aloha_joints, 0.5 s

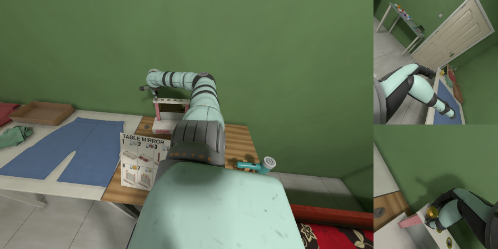R joints -10 87 0 74 77 -66 78, 332 -749 253, -1 0 -100, 39 -92 -1, 27, tips 13 19 104, 18 59 105, 3 60 105. L joints -1 24 -17 141 27 -55 131, 407 109 363, 48 -88 1, -84 -46 29, 81, tips 13 10 103, 18 -89 104, 3 -89 105. Torso joints 329. Base. Head -80 45. Camera 29 -82 722, 9 -70 -71, -98 -17 5
[-0.017, 0.412, -0.301, 2.460, 0.463, -0.966, 2.289, 1.00, 0.013, 0.010, 0.103, 0.018, -0.089, 0.104, 0.003, -0.089, 0.105, -0.170, 1.520, 0.007, 1.285, 1.338, -1.157, 1.370, 0.34, 0.013, 0.019, 0.104, 0.018, 0.059, 0.105, 0.003, 0.060, 0.105, 0.329, 0.000, 0.000, 0.000, -1.396, 0.777]

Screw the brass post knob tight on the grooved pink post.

[-0.016, 0.411, -0.301, 2.459, 0.463, -0.967, 2.289, 1.00, 0.013, 0.010, 0.103, 0.018, -0.089, 0.104, 0.003, -0.089, 0.105, -0.083, 1.340, 0.280, 0.937, 1.961, -1.173, -0.286, 0.35, 0.013, 0.019, 0.104, 0.018, 0.059, 0.105, 0.003, 0.060, 0.105, 0.329, 0.000, 0.000, 0.000, -1.395, 0.777]
